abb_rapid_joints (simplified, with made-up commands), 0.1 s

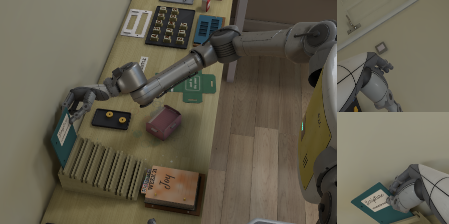R joints 43 41 -56 84 7 -7 135, 779 -82 198, 22 94 -27, 97 -24 -4, 0, tips 18 44 133, 25 58 133, 4 59 132, -11 43 72. L joints 2 94 -48 139 -59 -67 -138, 486 331 371, 79 -60 12, -61 -79 -2, 104, tips 9 10 133, 25 -112 135, 6 -113 135, -11 -113 131. Torso joints 773. Base. Camera 360 665 1176, 10 -64 -76, -98 -17 1
T_ROB_R: MoveAbsJ [42.6,41.2,-56.3,83.7,7.5,-7.5,135.1], v10, fine, tool0;
T_ROB_R: g_MoveTo 0.0;
T_ROB_R: Set_thumb [17.6,43.9,132.9];
T_ROB_R: Set_index [24.6,57.7,132.7];
T_ROB_R: Set_middle [4.4,59.0,132.3];
T_ROB_R: Set_ring [-10.6,43.4,71.6];
T_ROB_L: MoveAbsJ [2.5,94.3,-47.9,138.8,-59.0,-66.7,-137.8], v10, fine, tool0;
T_ROB_L: g_MoveTo 103.7;
T_ROB_L: Set_thumb [8.8,9.9,133.1];
T_ROB_L: Set_index [24.9,-112.5,134.8];
T_ROB_L: Set_middle [6.5,-112.5,135.3];
T_ROB_L: Set_ring [-11.4,-113.2,131.3];
Set_torso [773.0];
Set_base [0.0,0.0,0.0];

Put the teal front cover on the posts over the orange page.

T_ROB_R: MoveAbsJ [44.8,43.6,-57.3,87.0,9.4,-10.0,136.3], v150, fine, tool0;
T_ROB_R: Set_thumb [24.3,76.7,115.2];
T_ROB_R: Set_index [21.3,40.7,123.8];
T_ROB_R: Set_middle [5.1,42.9,121.6];
T_ROB_L: MoveAbsJ [2.4,94.4,-48.0,138.8,-59.1,-66.7,-137.8], v10, fine, tool0;
Set_base [-0.2,0.0,0.0];
